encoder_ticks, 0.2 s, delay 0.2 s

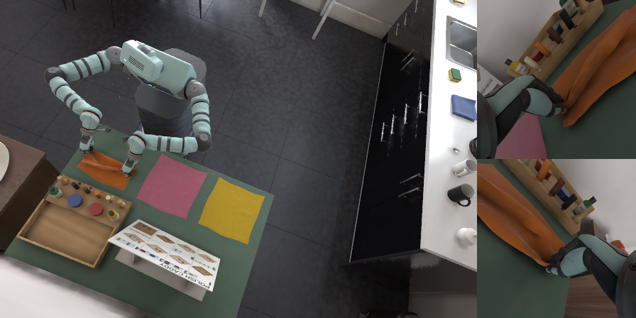R joints 112 60 -71 106 92 -99 107, 647 -112 818, 1 0 -100, 100 -5 1, 0, tips 14 30 105, 18 40 105, 3 37 105. L joints 110 59 -67 101 90 -95 95, 666 107 824, 2 -1 -100, -100 5 -2, 0, tips 13 -32 106, 18 -44 106, 4 -43 107. Torso joints 49. Base. Camera 1064 553 2214, -45 1 -89, -35 92 19
3321,2734,1240,3258,3093,922,3262,0,14,30,105,18,40,105,3,37,105,3298,2719,1281,3201,3077,972,3132,0,13,-32,106,18,-44,106,4,-43,107,49,0,0,2048

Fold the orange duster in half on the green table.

3321,2734,1240,3258,3092,923,3261,0,16,61,91,15,21,95,5,29,100,3298,2719,1281,3200,3078,972,3131,17,13,-22,104,18,-56,105,3,-54,105,49,0,0,2048
